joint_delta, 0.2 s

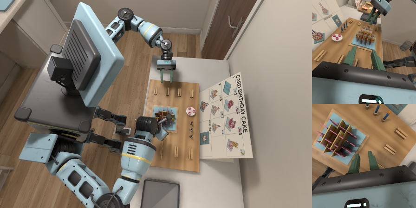R joints 129 33 -94 116 -100 76 37, 497 -75 110, 34 15 -93, 71 -68 15, 25. L joints -48 109 66 106 -18 49 -86, 485 224 140, 10 -92 -38, -99 -11 -1, 44. Torso joints 397. Base. Camera 501 -273 898, -7 41 -91, 99 12 -3

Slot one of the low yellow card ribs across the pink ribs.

R496518500481545506372504
